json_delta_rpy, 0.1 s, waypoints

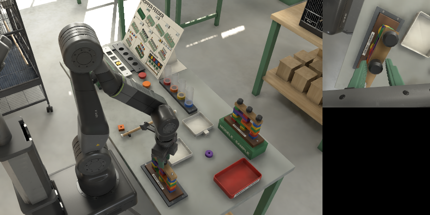R 294 -108 140, 0 0 -100, 86 51 0, 35. Base. Camera -89 -707 1143, 37 60 -71, 86 -51 1

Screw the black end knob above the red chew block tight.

{"arm": {"position": {"x": 0.2, "y": -0.4, "z": -0.2}, "rotation": {"roll": 0.1, "pitch": 0.1, "yaw": 2.7}}, "base": {"forward": 0.2, "left": 0.0, "turn_left": -0.1}}
